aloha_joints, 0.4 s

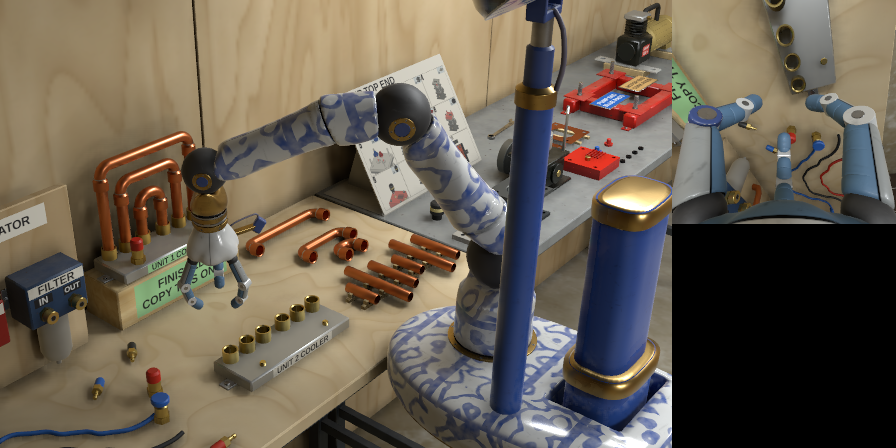R joints -60 28 -20 88 4 67 -92, 424 327 155, 6 -9 -99, -66 74 -11, 57, tips 0 -36 147, 31 18 146, -31 18 146. Torso joints 523. Base. Camera -668 1294 1053, 57 -67 -47, -76 -65 0
[-1.041, 0.490, -0.356, 1.533, 0.065, 1.161, -1.604, 0.40, 0.000, -0.036, 0.147, 0.031, 0.018, 0.146, -0.031, 0.018, 0.146, 0.523, 0.000, 0.000, 0.000]

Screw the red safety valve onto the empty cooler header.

[-0.996, 0.749, -0.275, 1.219, 0.147, 1.202, -1.741, 0.40, 0.000, -0.037, 0.147, 0.032, 0.019, 0.146, -0.032, 0.019, 0.146, 0.523, 0.000, 0.000, 0.000]
